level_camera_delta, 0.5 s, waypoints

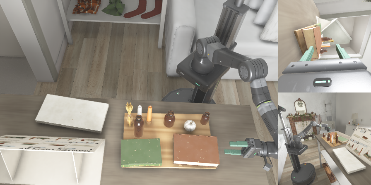R 426 1094 479, -100 2 4, -2 -100 -1, 76. Base. Camera 1204, 1 81 58, 100 -2 0

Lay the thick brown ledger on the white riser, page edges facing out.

R468542505500503499500
